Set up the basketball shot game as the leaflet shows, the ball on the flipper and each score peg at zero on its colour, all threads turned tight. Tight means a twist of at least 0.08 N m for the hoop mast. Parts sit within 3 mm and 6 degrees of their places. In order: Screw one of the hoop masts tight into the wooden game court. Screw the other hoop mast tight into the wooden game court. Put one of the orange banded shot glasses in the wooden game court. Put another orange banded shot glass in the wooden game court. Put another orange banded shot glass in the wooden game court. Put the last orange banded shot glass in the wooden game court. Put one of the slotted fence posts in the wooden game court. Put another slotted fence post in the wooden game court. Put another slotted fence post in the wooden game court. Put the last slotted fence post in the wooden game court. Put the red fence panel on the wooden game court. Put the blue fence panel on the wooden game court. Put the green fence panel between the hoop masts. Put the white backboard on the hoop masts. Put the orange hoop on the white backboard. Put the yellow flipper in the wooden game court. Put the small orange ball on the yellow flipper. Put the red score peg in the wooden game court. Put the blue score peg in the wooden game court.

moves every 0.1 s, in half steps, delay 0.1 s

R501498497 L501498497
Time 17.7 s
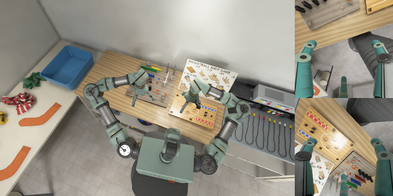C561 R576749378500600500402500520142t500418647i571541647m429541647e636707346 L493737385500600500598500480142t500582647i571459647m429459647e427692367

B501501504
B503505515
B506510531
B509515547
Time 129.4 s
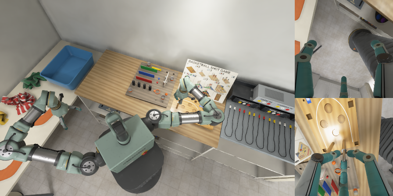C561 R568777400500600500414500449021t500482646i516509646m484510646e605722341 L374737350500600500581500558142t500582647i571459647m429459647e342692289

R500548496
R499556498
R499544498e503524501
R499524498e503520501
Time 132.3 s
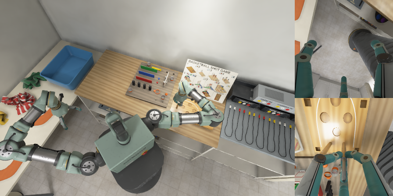C561 R568787400500600500419500442009t500488645i511506645m489507646e605725341 L374737350500600500581500558142t500582647i571459647m429459647e342692289

R501496497500604500500t500521487i474486480m527484479
R499496498500604500500t500523485i471484476m530482475
R499494498502596499500t500519489i475488482m525484482
R501494497502584499500m523483482e497530504
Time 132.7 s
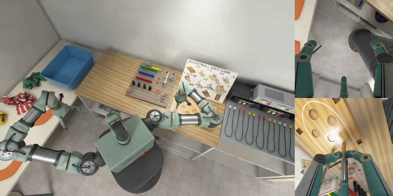C561 R568787400500600500400500505009t500488645i513504645m491509645e605732340 L374737350500600500581500558142t500582647i571459647m429459647e342692289

R500494496500566500500i472490481m521482482
R500496496500552500500t500522486i468489477m523478479
R500494496500532500500t500520488i469491479m521478481
Rt500523485i466490475m523476477
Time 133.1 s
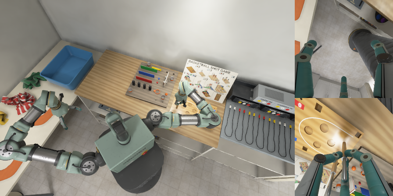C561 R568787400500600500407500536009t500488645i514503645m493510645e605736340 L374737350500600500581500558142t500582647i571459647m429459647e342692289

Rt500525483i463489471m526474473
Rt500527482i461488469m527473471
Ri461489469
R498494496500502500500t501526482m526473471
R498494496500512500500
R498494496500522500500t501526482i460490468m526472471
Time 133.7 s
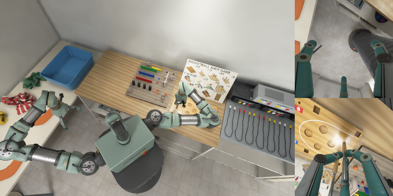C561 R568787400500600500408500540009t500488645i514503645m493510645e605736340 L374737350500600500581500558142t500582647i571459647m429459647e342692289

R500494496500530500500
R500494496500530500500t501526482m525471471
R500494496500522500500
hold
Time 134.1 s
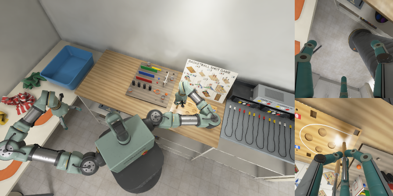C561 R568787400500600500415500552009t500488645i513503645m493510645e605737341 L374737350500600500581500558142t500582647i571459647m429459647e342692289

Rt501526482i460492468m525470471
Rt501526482i459492468m524469471
Rt501526482
R498494496t501520487i466491475m522475477
Rt500507497i488497495m508492495
R498494496500494500500t500499500i501500500m499500500
R500494496500458500500t500498500i501501500m498501500e500490504
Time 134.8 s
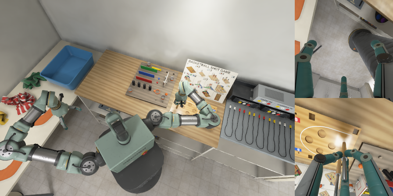C561 R568787400500600500417500556010t500488645i514502645m493510645e605738341 L374737350500600500581500558142t500582647i571459647m429459647e342692289

R500496496500414500500t500497500i502502500m497501500
R501496497502380499500t500497499i503502499m497501499
R499498498500366500500t500494500i504505500m493501500e504452503
R499498498500364500500t500495501i503506501m491501501
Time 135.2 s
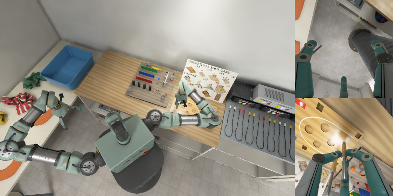C561 R568787400500600500402500521016t500484645i516504646m489511646e605734340 L374737350500600500581500558142t500582647i571459647m429459647e342692289

R499498498500370500500t500496501m493500501
R501498497500408500500t500498501m497499501e501470502
R500496496500450500500i500502500
R498496496
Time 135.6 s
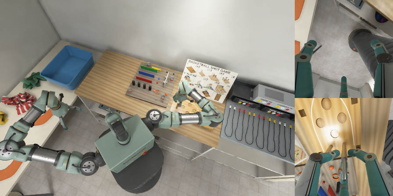C561 R568787400500600500414500449027t500479646i519510646m481512646e605726341 L374737350500600500581500558142t500582647i571459647m429459647e342692289

Rt500499500i500501500
hold
Rt500504500i497498500m504497500
R501498497i496498500m505497500
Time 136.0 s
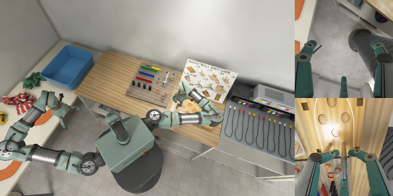C561 R568787400500600500418500443027t500479646i518511646m482511647e605726341 L374737350500600500581500558142t500582647i571459647m429459647e342692289

hold
Rt500505500i496498500m505497499
Ri496498500m505497499
Rt500504500i496498500m505497500
